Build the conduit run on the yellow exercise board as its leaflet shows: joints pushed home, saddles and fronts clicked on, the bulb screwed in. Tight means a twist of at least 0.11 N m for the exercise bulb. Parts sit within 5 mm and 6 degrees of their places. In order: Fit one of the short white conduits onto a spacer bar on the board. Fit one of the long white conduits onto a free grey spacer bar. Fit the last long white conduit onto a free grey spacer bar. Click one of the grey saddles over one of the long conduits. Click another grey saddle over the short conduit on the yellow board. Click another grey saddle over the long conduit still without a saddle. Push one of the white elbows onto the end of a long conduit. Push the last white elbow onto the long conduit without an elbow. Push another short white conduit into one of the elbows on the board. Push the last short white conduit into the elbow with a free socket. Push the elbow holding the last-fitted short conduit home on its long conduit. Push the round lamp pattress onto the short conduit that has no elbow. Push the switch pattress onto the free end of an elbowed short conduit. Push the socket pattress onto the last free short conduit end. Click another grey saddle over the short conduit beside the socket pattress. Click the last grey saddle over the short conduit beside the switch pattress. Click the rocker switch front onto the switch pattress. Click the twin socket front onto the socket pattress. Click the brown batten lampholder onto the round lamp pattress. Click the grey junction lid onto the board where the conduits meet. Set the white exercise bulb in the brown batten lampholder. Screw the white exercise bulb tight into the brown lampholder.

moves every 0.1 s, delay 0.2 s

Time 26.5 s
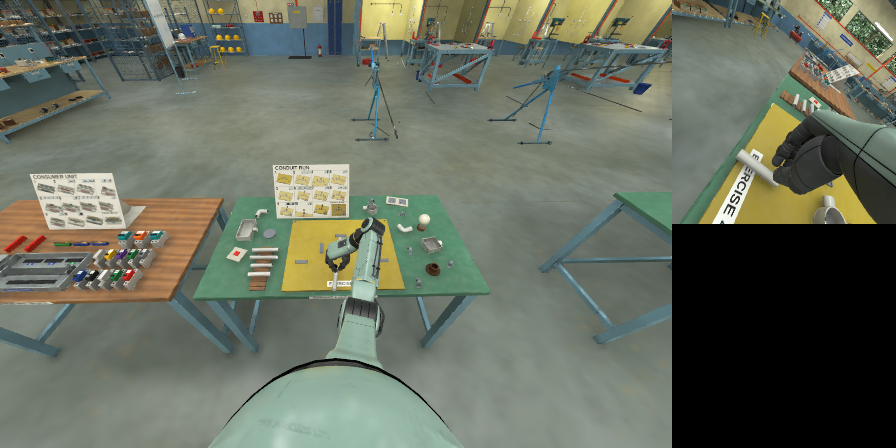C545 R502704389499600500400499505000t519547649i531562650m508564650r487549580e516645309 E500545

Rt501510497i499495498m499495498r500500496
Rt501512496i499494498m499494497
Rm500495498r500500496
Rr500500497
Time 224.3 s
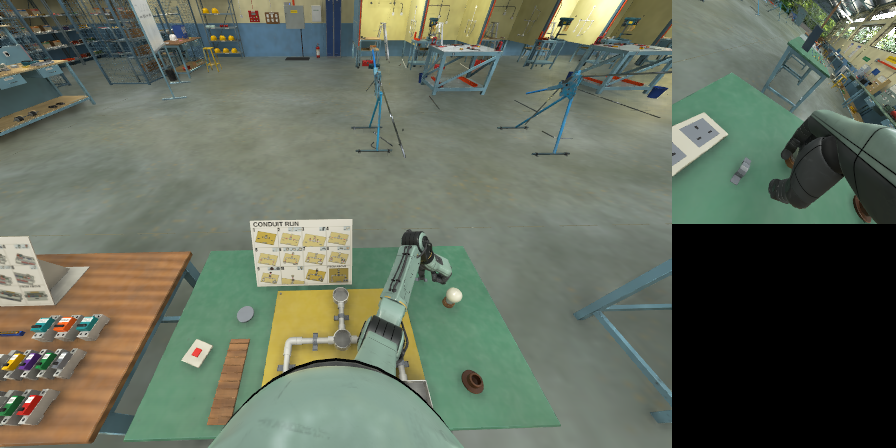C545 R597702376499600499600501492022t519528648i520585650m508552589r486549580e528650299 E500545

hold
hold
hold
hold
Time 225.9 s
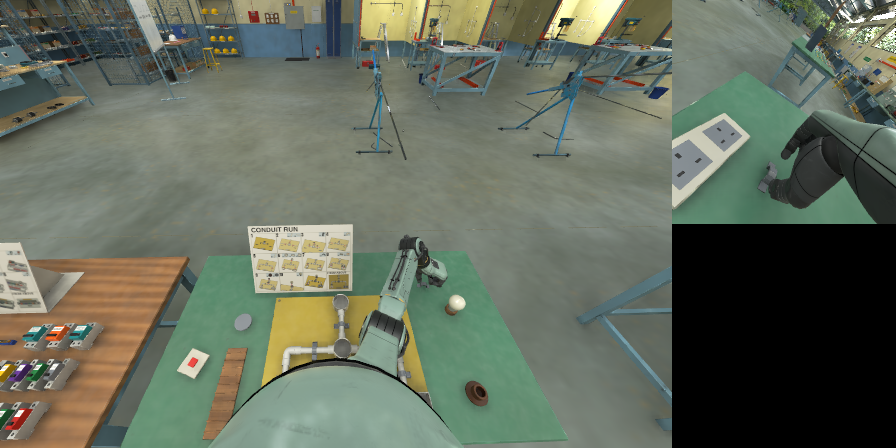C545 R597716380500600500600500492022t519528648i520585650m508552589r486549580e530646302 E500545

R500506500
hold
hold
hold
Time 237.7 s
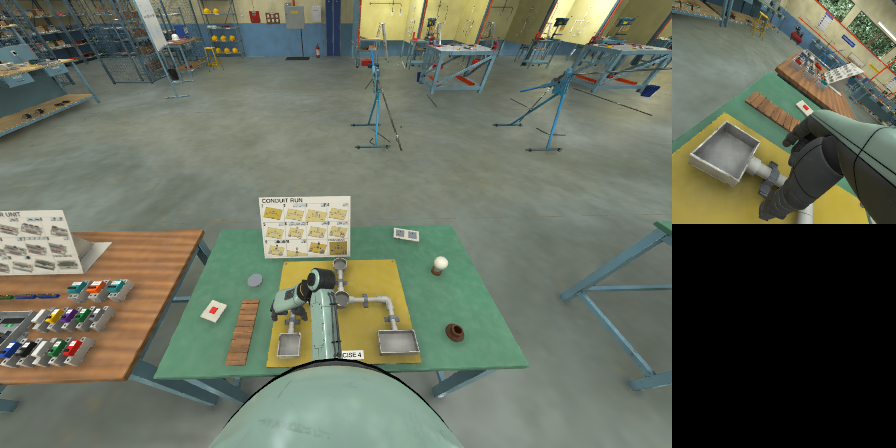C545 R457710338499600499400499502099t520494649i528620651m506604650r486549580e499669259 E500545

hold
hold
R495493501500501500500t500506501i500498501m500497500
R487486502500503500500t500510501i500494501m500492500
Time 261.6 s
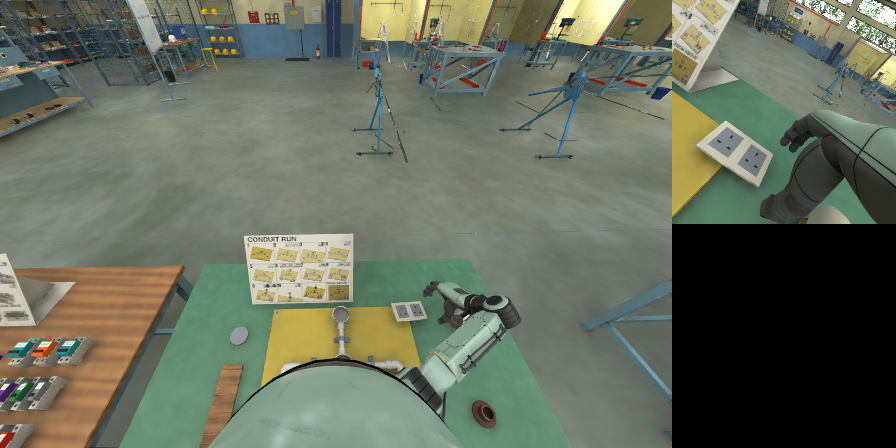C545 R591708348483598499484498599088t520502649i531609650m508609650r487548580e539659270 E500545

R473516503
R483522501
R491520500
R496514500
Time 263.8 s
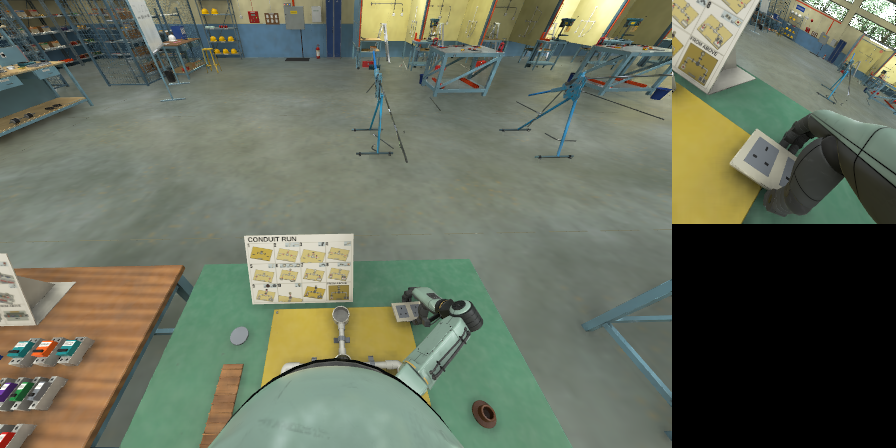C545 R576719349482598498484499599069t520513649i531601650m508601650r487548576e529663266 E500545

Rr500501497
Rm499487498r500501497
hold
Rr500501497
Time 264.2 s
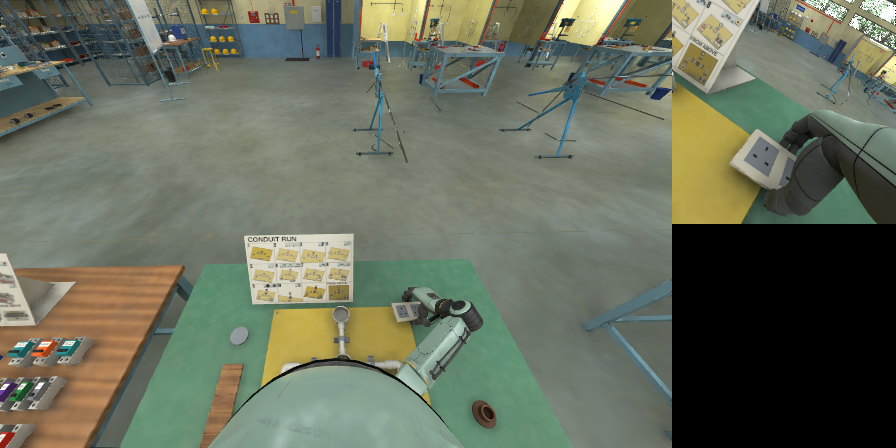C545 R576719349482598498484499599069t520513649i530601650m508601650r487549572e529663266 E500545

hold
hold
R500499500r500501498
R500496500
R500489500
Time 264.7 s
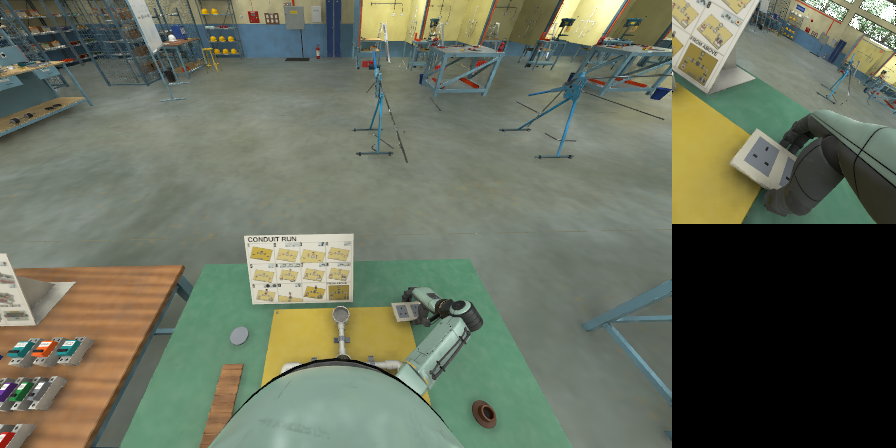C545 R576719349482598498484499599069t520513649i530601650m508601650r487550569e529663266 E500545

R500482500500501499500
R499470500500502498500
R496461497500503496500
R489466485500503495500
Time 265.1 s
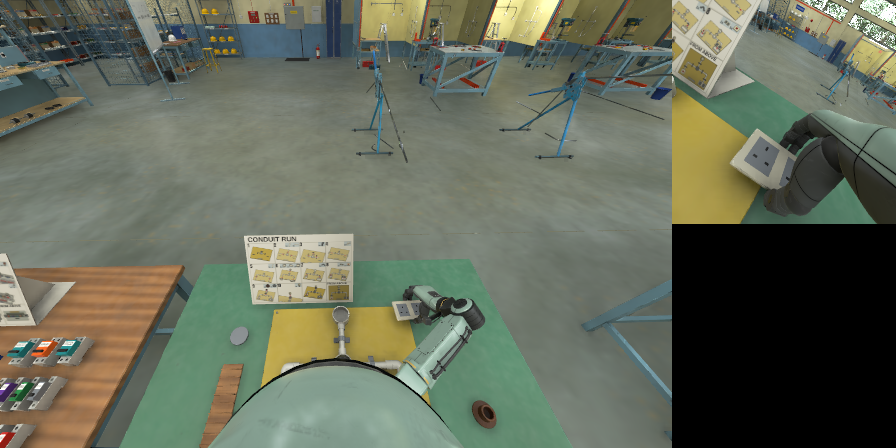C545 R576714349483599499485499599069t520513649i530601650m508601650r487551567e528664266 E500545

R480478472500504495500
R475488464500504495500
R472496459499504495500
R473502460499503495500
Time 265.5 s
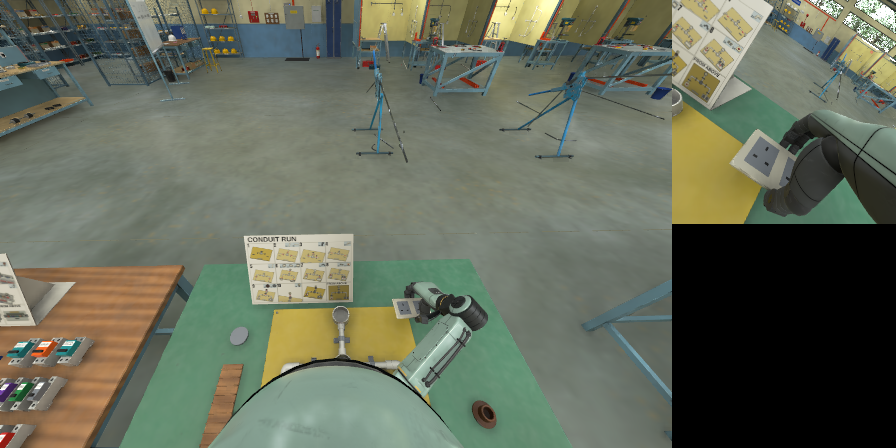C545 R570701341492600500491499600069t520513649i530601650m508601650r487551567e517668256 E500545

R475505463500503496500
R480505471500502497500
R486504481499501498500
R494503490
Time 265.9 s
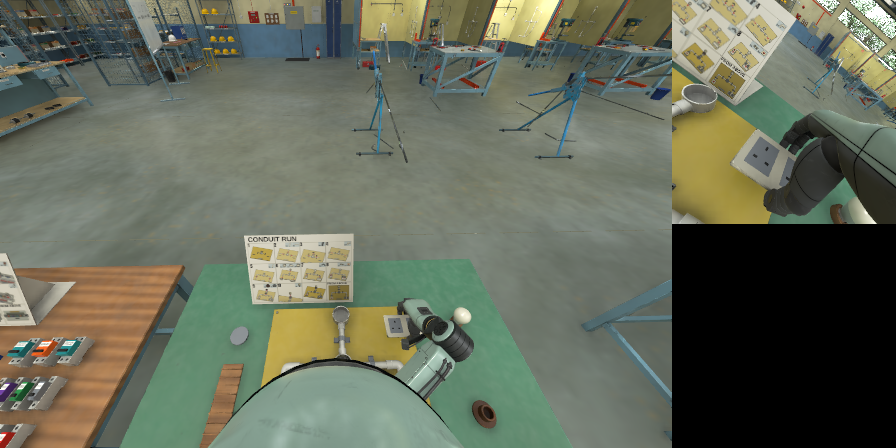C545 R559701324499600501496499600069t520513649i530601650m508601650r487551567e500670242 E500545

hold
R500500500
hold
hold
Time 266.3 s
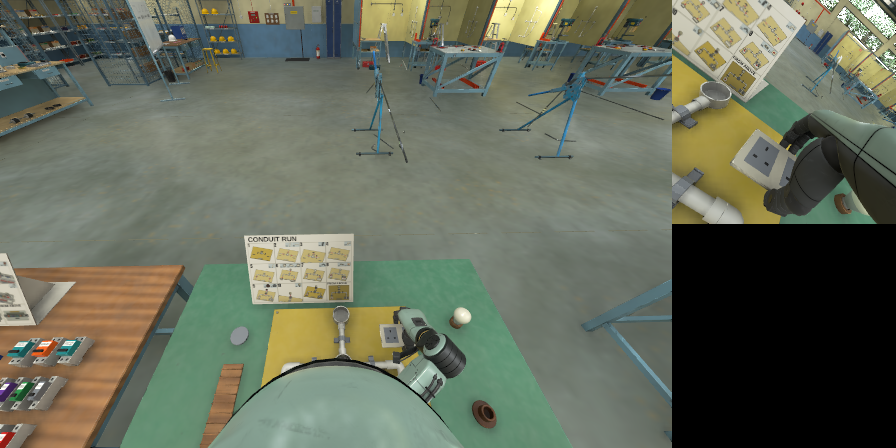C545 R557702320500600500497500600069t520513649i530601650m508601650r487551567e497670240 E500545

B496500500
B486500500
B475500500
B465500500
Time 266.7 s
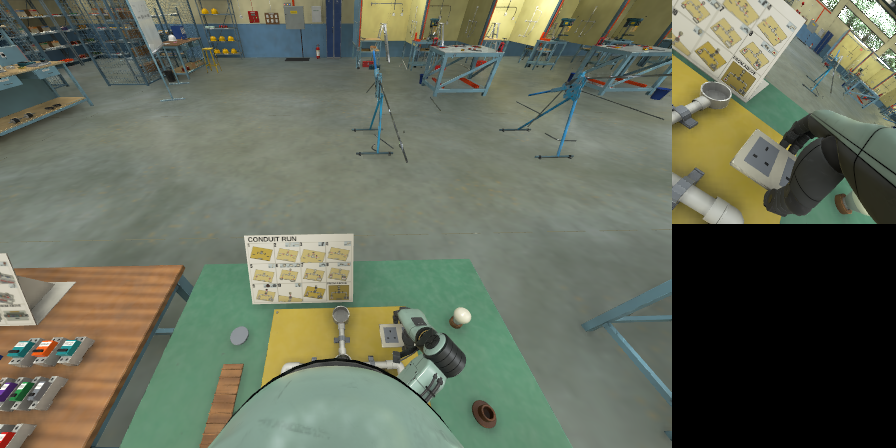C545 R557702320500600500496500600069t520513649i530601650m508601650r487551567e498670238 E500545

B457500500
B450500500
B446500501
B443500501
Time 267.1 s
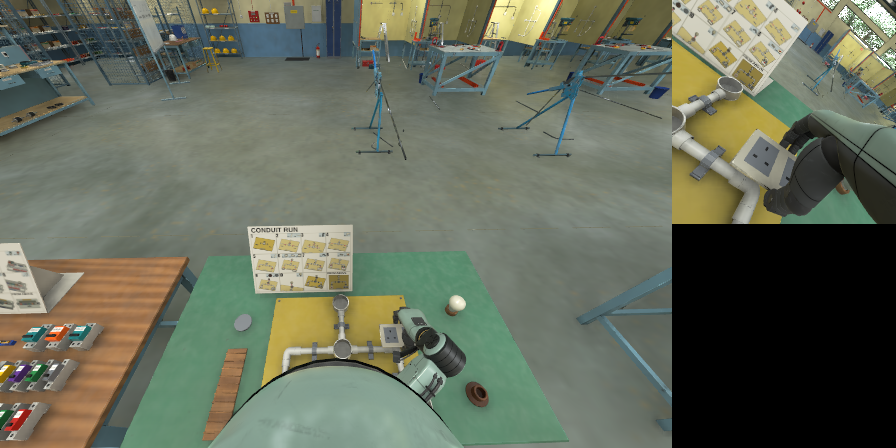C545 R557702320500600500496500600069t520513649i530601650m508601650r487551567e498670238 E500545

B444500500
B446500500
B451500500
B458500500
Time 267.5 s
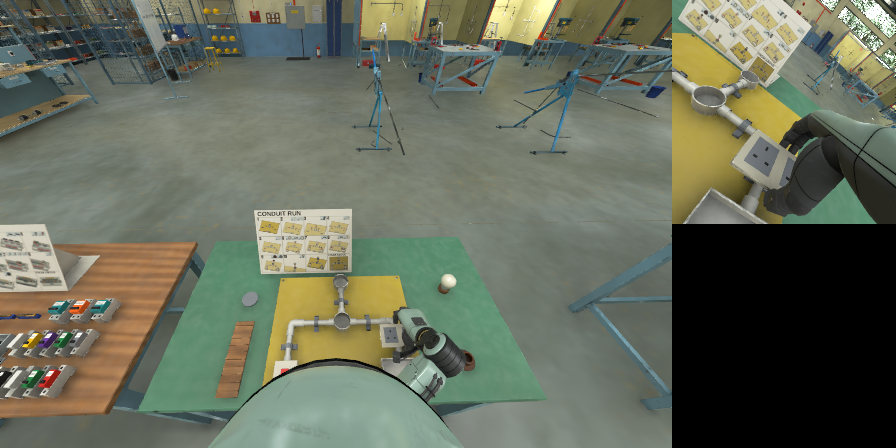C545 R557702321500600500496500600069t520513649i530601650m508601650r487551567e497670238 E500545

B468500500
B478500500
B488500500
hold
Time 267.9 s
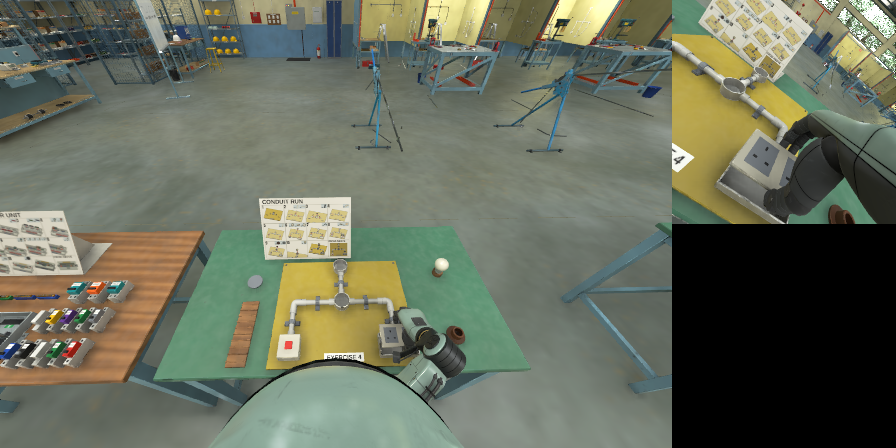C545 R557702321500600500496500600069t520513649i530601650m508601650r487551567e497670241 E500545

hold
hold
hold
hold
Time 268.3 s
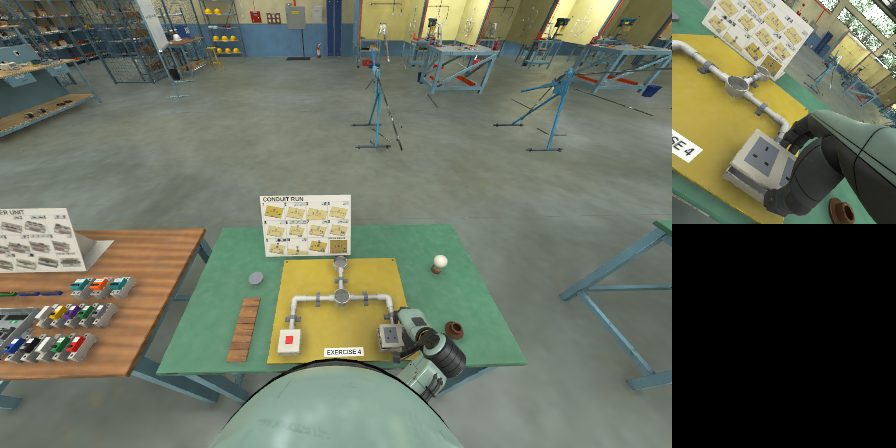C545 R557702320500600500497500600069t520513649i530601650m508601650r487551567e498670240 E500545

R501503498t500524497i500488499r500501500
R503507499
R502508499
R501507500
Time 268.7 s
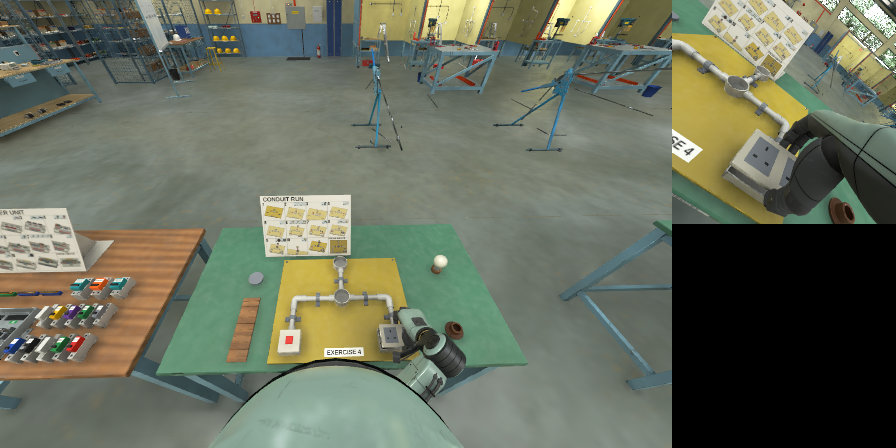C545 R557703320500600500496500600069t519513649i531601650m508601650r487551567e497670241 E500545

hold
R500501500
hold
hold
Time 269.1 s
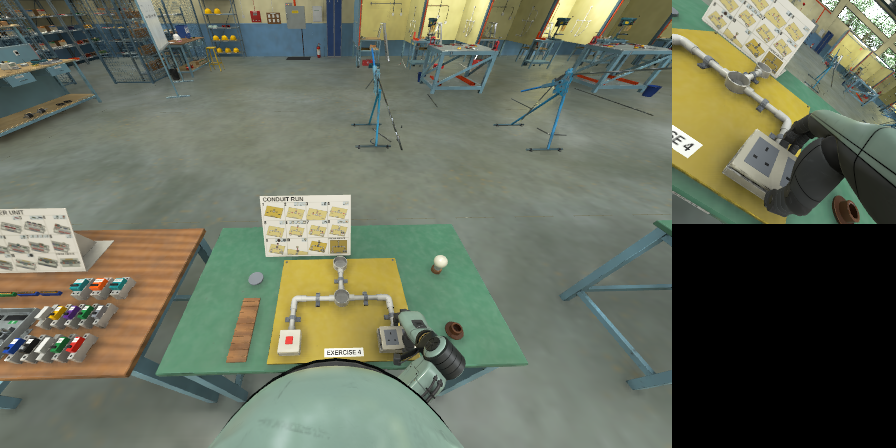C545 R558706320500600500496500600069t519513649i531601650m508601650r487552567e497670240 E500545

R500507503
R500514505500501501500
R500515504
R501512502
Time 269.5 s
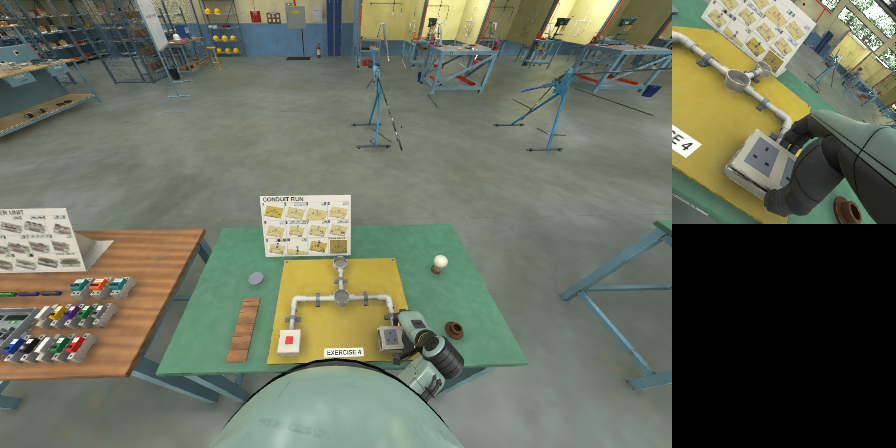C545 R558709321499600500497500600069t519513649i531601650m508601650r487552567e497670240 E500545

R500510500
R500509499
R500510499
hold
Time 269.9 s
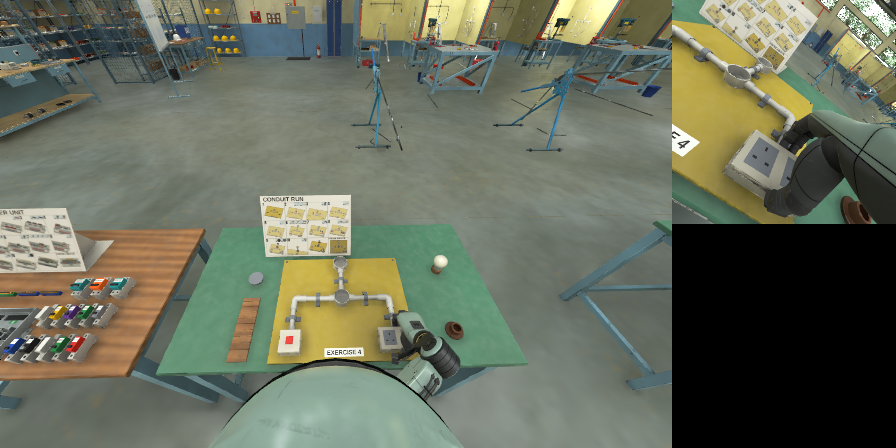C545 R558712322500600500497500600069t519512648i531600650m508601649r487552567e497670241 E500545

hold
R500510499
R500511499
hold
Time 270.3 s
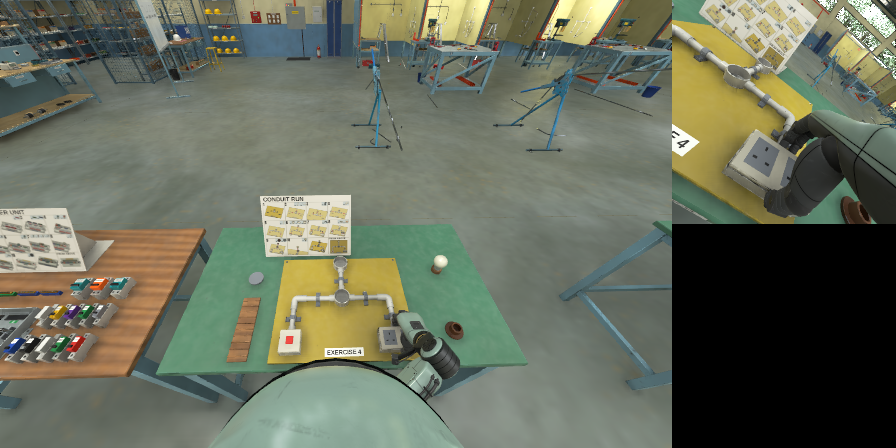C545 R558712322500600501497499600069t519512648i531600649m508600649r487552567e497670241 E500545

hold
R500508499
R500505499
R500502499
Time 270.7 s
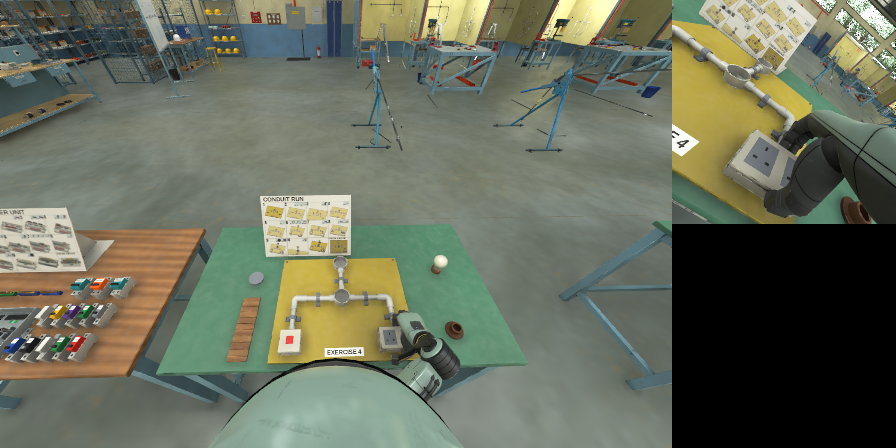C545 R558712322500600501497499600069t519512648i531600649m508600649r487552567e497670241 E500545

R500500499
R500499499
hold
Rt502525498
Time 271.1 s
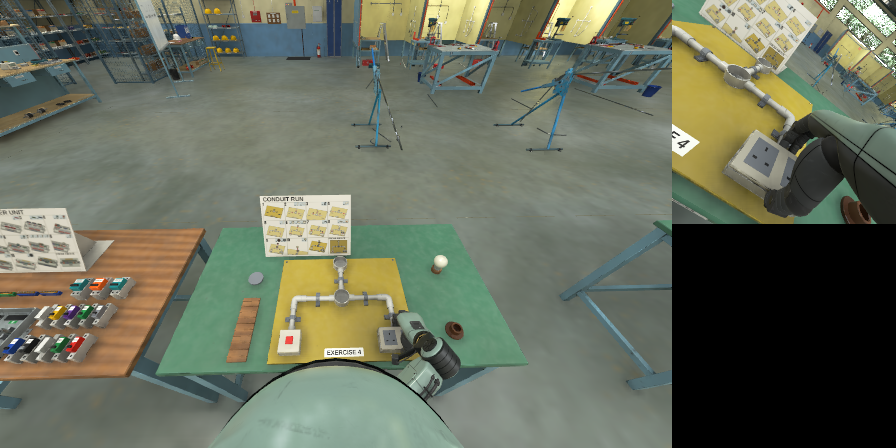C545 R558712322499600500497500600069t518512648i531600649m508600649r487552567e497670240 E500545

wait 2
R499496500
R499492500
R500493500
hold
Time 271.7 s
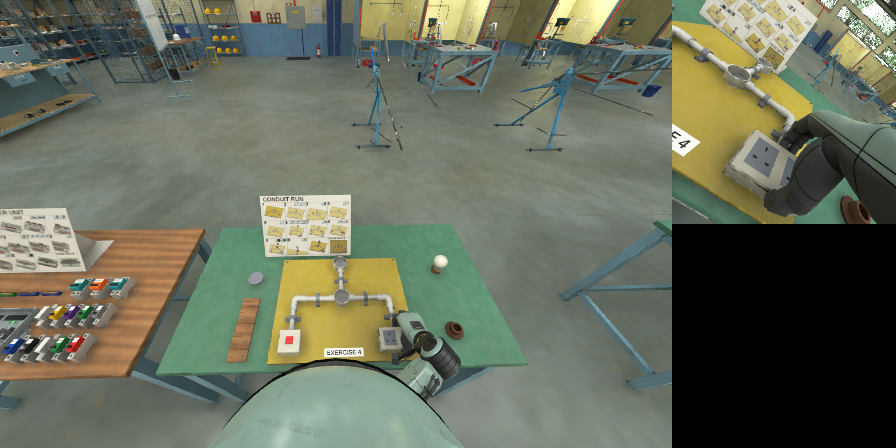C545 R558711321499600500497500600069t519512649i531600650m508601650r487552567e497670240 E500545

hold
hold
R500503500501500500500
R500506500
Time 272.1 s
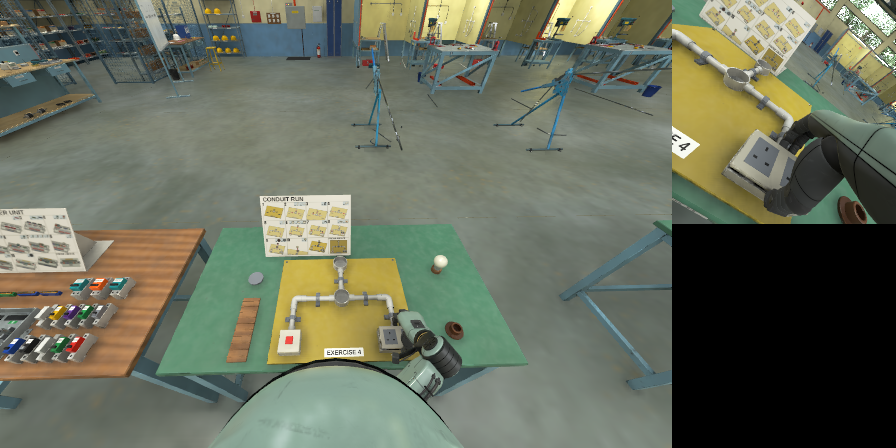C545 R558710321499600500497500600069t519512649i531600650m508601650r487552567e497670240 E500545

R500507500
R500507500
R500508500
R500508500
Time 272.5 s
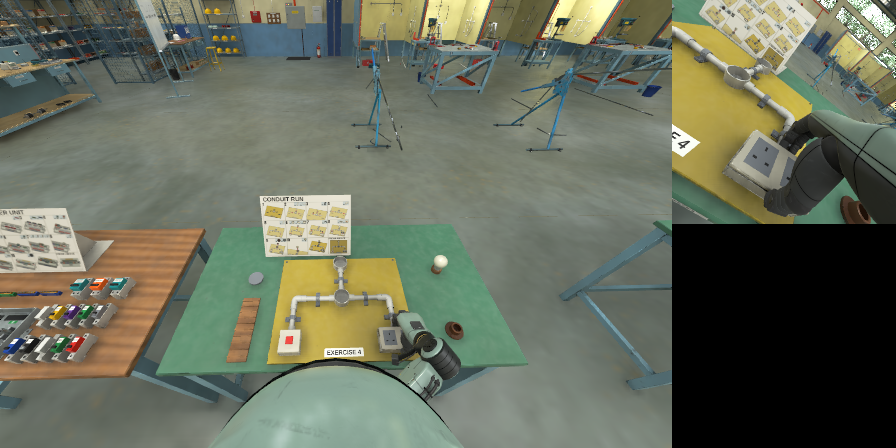C545 R558712322499600501497499600069t519512649i531600649m508600650r487552567e497670240 E500545

hold
hold
R500509500
R499510500
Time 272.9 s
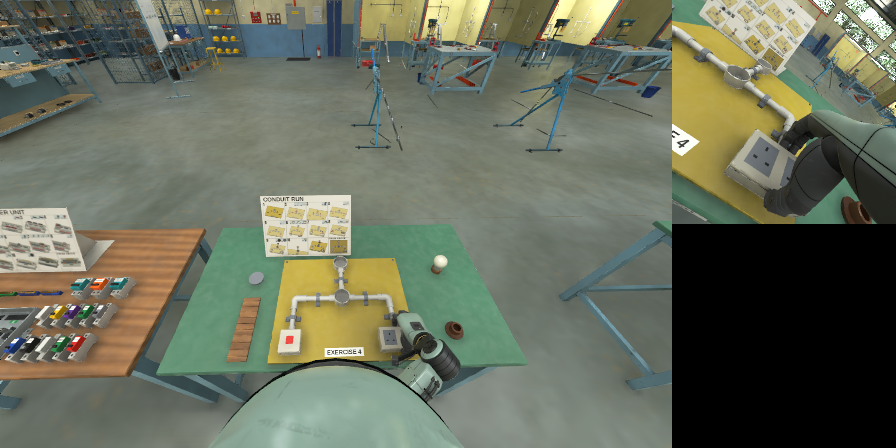C545 R558713322499600502497498600069t519512649i531600649m508600650r487552567e497670240 E500545

hold
R499510500
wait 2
R500506500t501513499i499495500m500494499
R500502500t499500500i500499500m500499500
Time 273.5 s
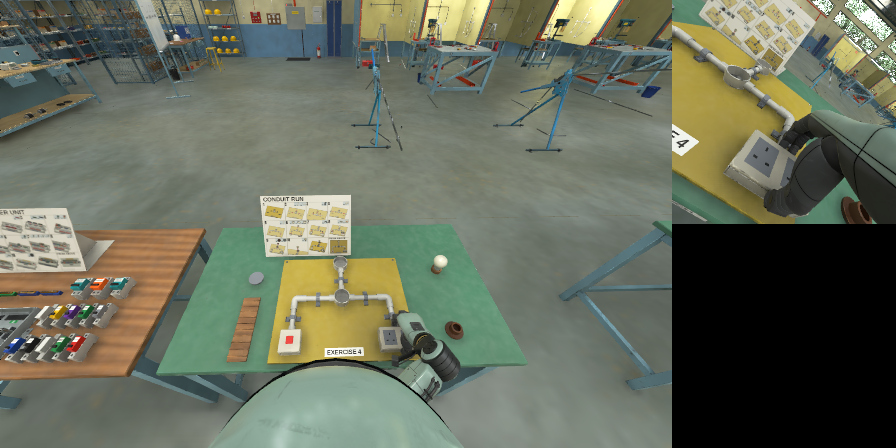C545 R558713322499600503497497600069t519512649i531600649m508600650r487552567e497670240 E500545

R500501501t500499500i500501500m500501500
Rt500499500
R500500500i500502500m500501500
R500498500t500499500i500502500m500501500
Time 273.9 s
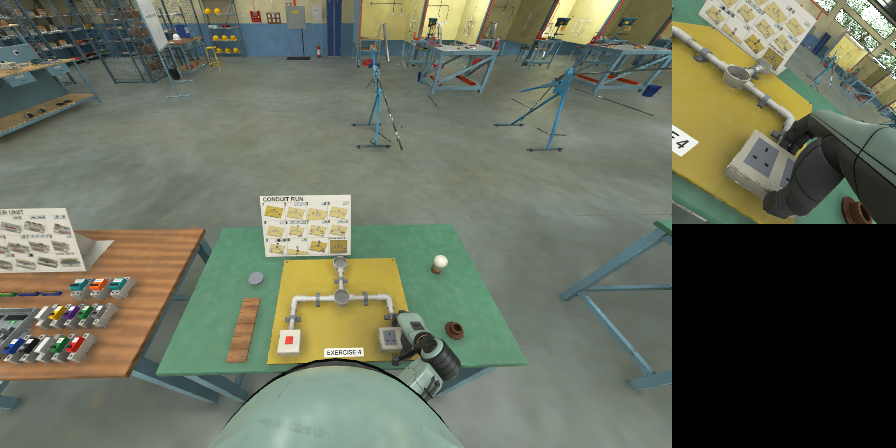C545 R558712322499600501497499600073t519509649i531601649m508601650r487552567e497670240 E500545

R500491500t500496500i500506500m500505500r500500501
R501483500t501491500i500508501m500508500r500498505
R507475501500499500500t501494500r500497508
R516472503500498500500r500497508
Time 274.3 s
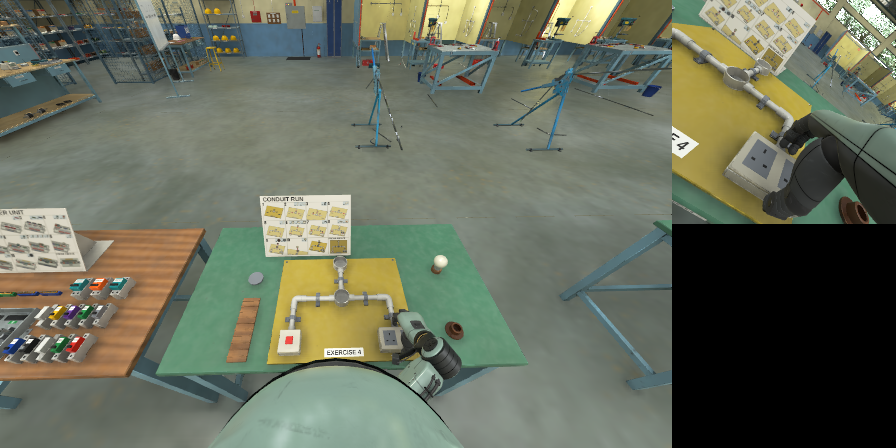C545 R558708322499600501497499600082t519505649i531607650m508606650r487551569e497670240 E500545

R531480506500497500500m500501500r500499506
R544491508499496500500r500500504
R550498509499497500500r500500503
R551499509500497500500
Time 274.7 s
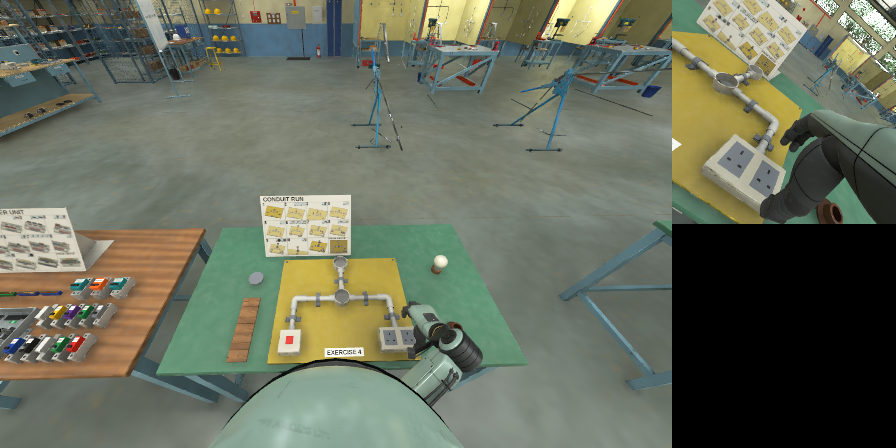C545 R571700324500600501493499600089t519502649i531610650m508610650r487549578e510669249 E500545

R549499508500497500500
R549500508500497500500
R549502509500497499500
R548505509500497499500
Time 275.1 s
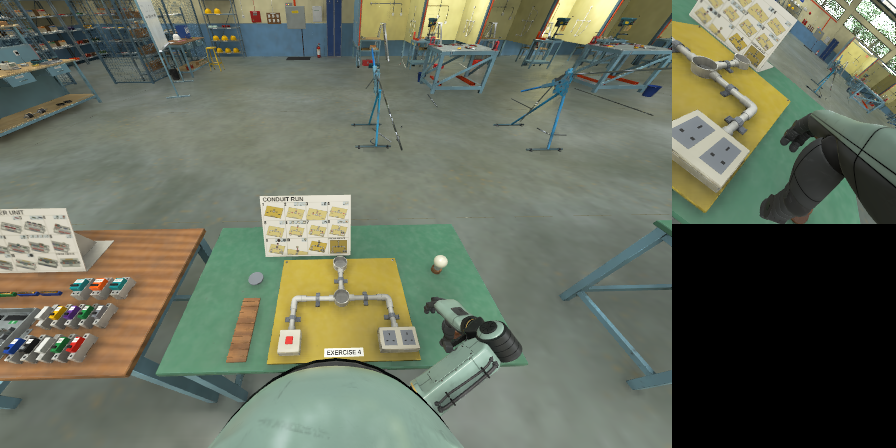C545 R593700328499600501488499599089t519502649i531610650m508610650r487548579e530665259 E500545

R542512508500497499500
R534518506500498498500
R519519503500499498500
R506516501
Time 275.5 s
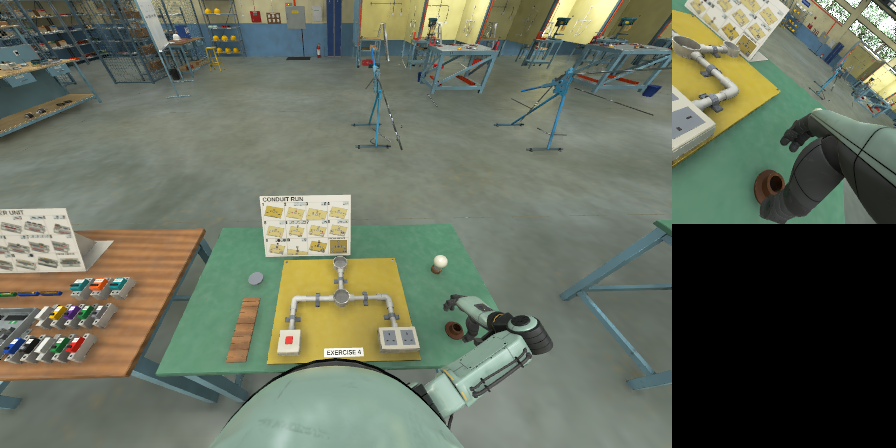C545 R611705332499600500483500599089t519502649i531610650m508610650r487548579e545657265 E500545

R500510500
hold
hold
hold
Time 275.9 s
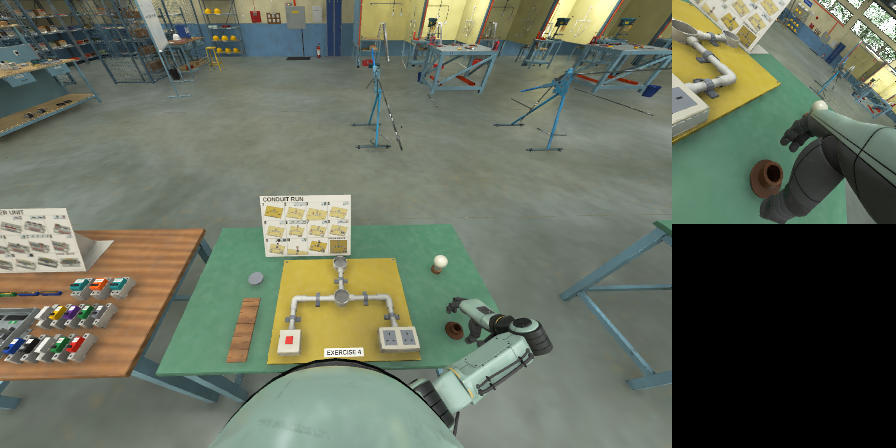C545 R614709332500600500483500599089t519502649i531610650m508610650r487548579e547656265 E500545

R499506500t500503500i500497500m500497500
R498511499t500507500i500494500m500493500
R498515499t500510500i500491500m500490500
R500516500t500511500i500490500m500489500
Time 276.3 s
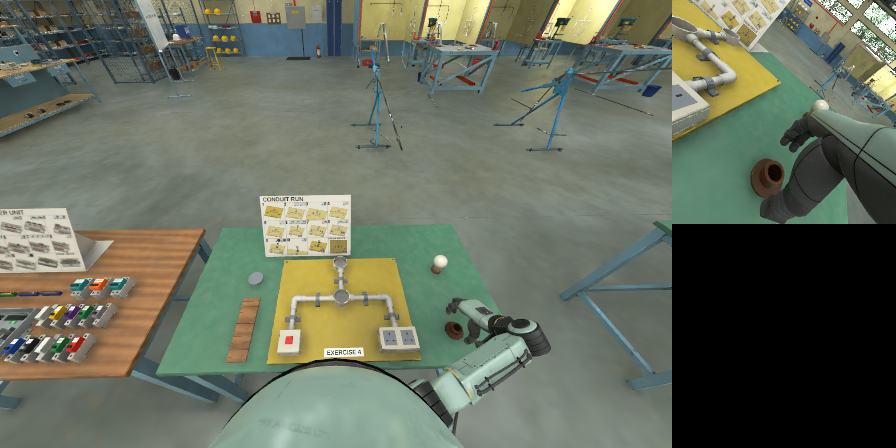C545 R613712332500600500483500599083t520505649i531607650m508607650r487548579e546657265 E500545

R500514500t500511500i500489500m500489500
R500509500t500509500i500495500m500495500
R500505500t500503500i500495500m500495500
Rt500502500i500496500
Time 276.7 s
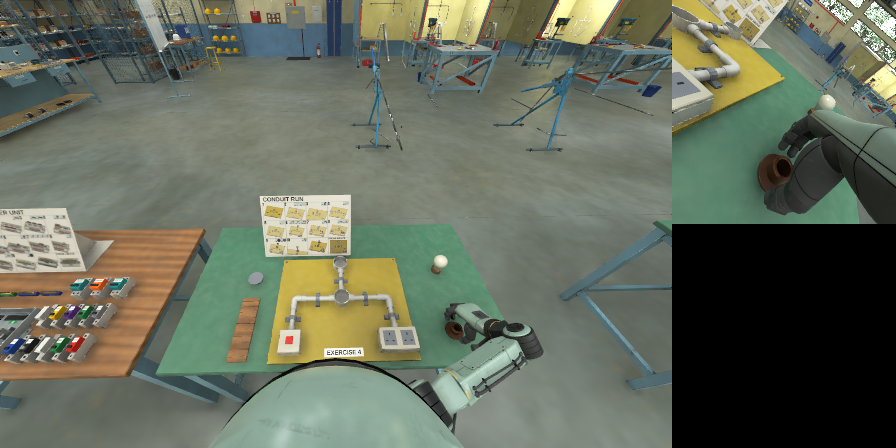C545 R613718332500600500483500599058t520518649i531595650m508594650r487548579e546657265 E500545

Ri499498500
Rt500509499i499495499m500495499r500500498
Rt500502500i500497500m500498500r500500501
Rt500503500i500495500m500495500r500500501
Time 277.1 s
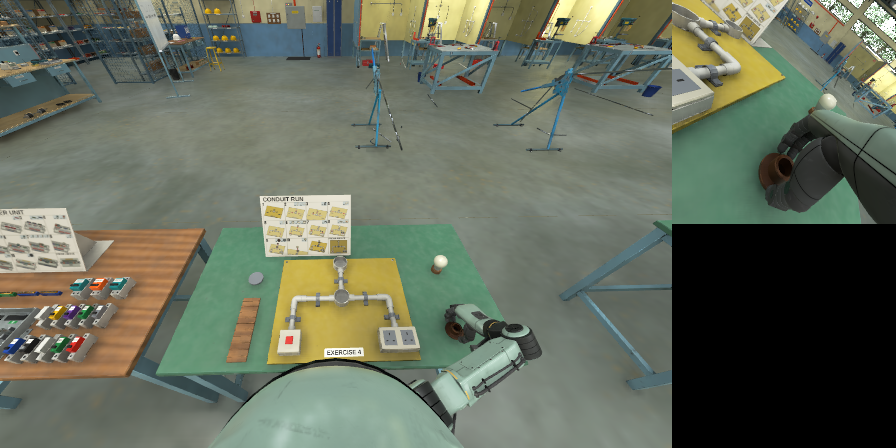C545 R613718332500600500483500599052t520521649i530592650m508591650r487548579e546657265 E500545

Rt500503500i500496500m500496500
Ri500495500m500495500
Rt500504500i500495500m500495500
Rt500504500i500495500m500495500
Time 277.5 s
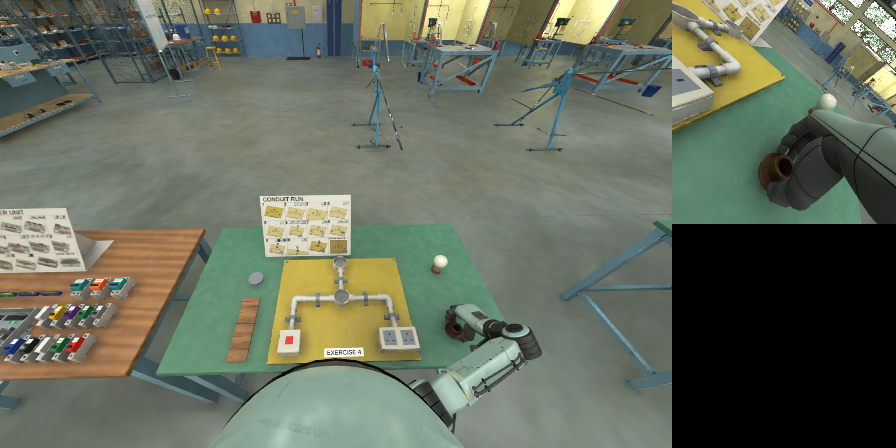C545 R613718332500600500483500599041t520526649i530586650m508585650r487548580e546657265 E500545

Ri500495500m500495500
Rt500499500i500495500m501500500
Ri500495500
Rt500507499i500498499m500497499r500500499
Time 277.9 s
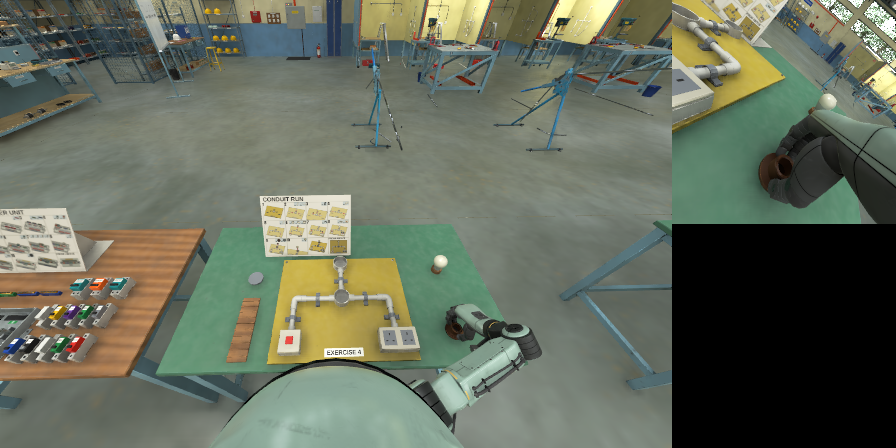C545 R613718332500600500483500599035t520527649i531581650m508582650r487548580e546657265 E500545

Rt501515497i499497498m499493498r500500496
R500499500t501513498i499498499m499495499
R500496500t501512498i499496499m500494498r500500496
R499488500i500494499r500500497
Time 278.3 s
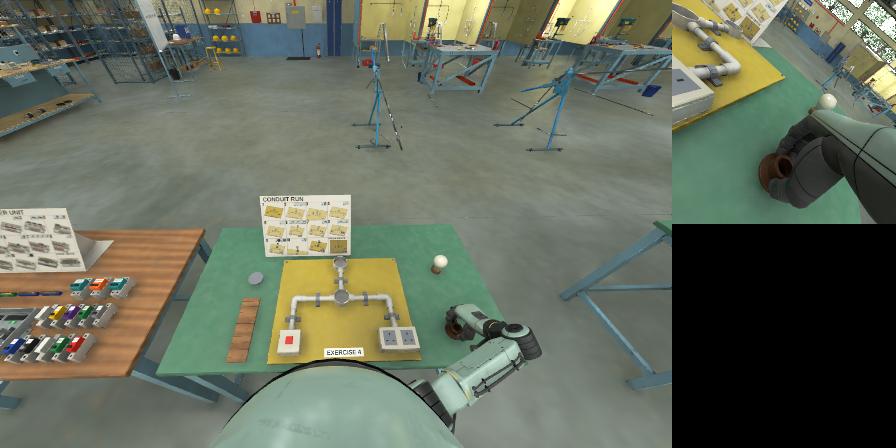C545 R613718332500600500483500599033t520529648i530581650m508581650r487549577e546657265 E500545

R499479500500502500500t500512498i500493499m500492498r500500497
R498467501500506500500t500513497r500500497
R494459503500510500500r500501497
R481464512500513500500t501516496i499493498m500492497r500501497
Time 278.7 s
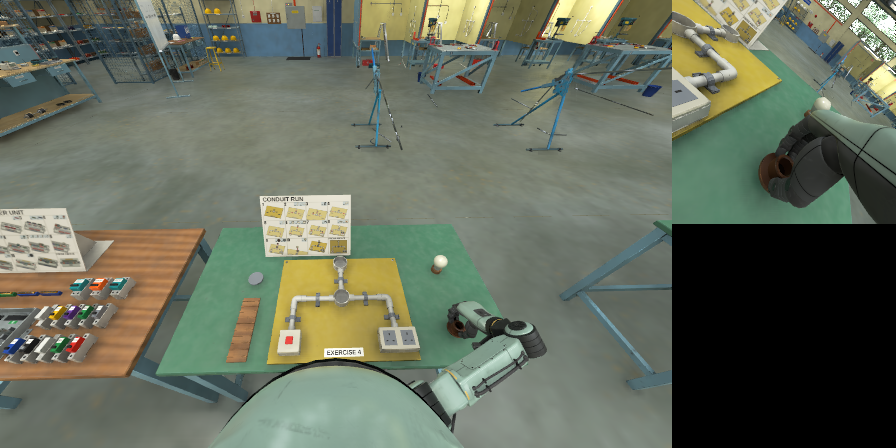C545 R613709332500600500487500599032t520529649i531580650m508581650r487549573e544658264 E500545

R467474523500514501500t501517496i499492498m500491497r500501497
R458485529499514501500t501518496r500501497
R456492531500513500500
R455497530500513500500r500501498
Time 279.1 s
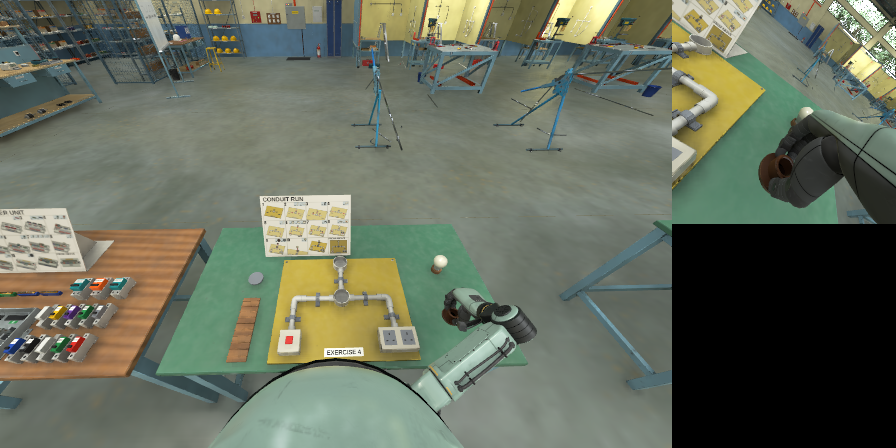C545 R600697340500600500508500600032t520529649i531579650m509581650r487550569e533662264 E500545

R456498530500512500500
R456499530501512500500
R455500530501512500500
R455500530500511500500
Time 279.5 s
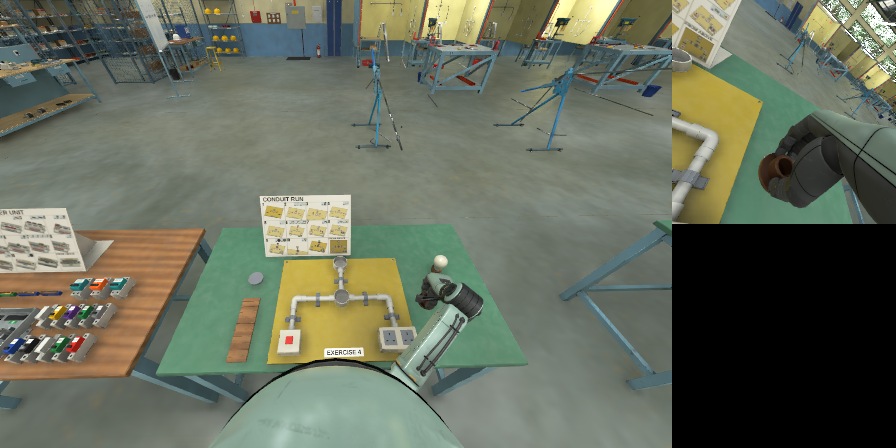C545 R581696354501600500527500596032t520529649i531579650m509581650r487551567e521666264 E500545

R455500530500511500500
R456500530501512501500
R456500530501512501500
R455500530501511500500
